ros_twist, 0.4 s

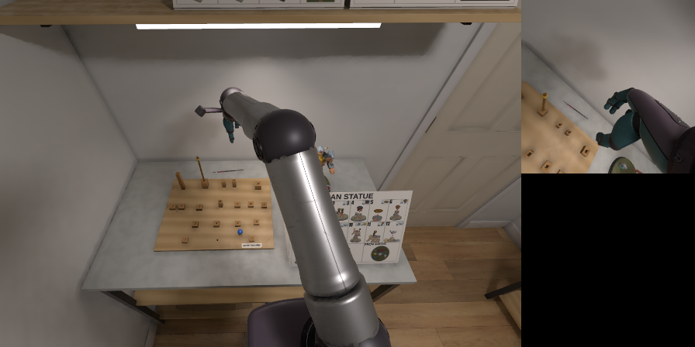R 734 246 327, -1 0 -100, 99 17 -1, 48, tips 15 17 125, 24 80 126, 6 79 126, -10 40 66, -21 39 60. Base. Camera 22 153 899, 66 -2 -75, -3 -100 0

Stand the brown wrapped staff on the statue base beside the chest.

twist: {linear: {x: -0.002, y: 0.210, z: -0.085}, angular: {x: 0.02, y: -0.02, z: 0.11}}
gripper: {position: 0.024}
thumb: {thumb_x: 0.000, thumb_y: 0.015, thumb_z: 0.000}
index: {index_x: 0.000, index_y: -0.023, index_z: 0.000}
middle: {middle_x: -0.001, middle_y: -0.023, middle_z: 0.000}
ring: {ring_x: 0.000, ring_y: 0.000, ring_z: 0.000}
little: {little_x: 0.000, little_y: 0.000, little_z: 0.000}
cmd_vel: {linear: {x: 0.000, y: 0.000}, angular: {z: 0.000}}
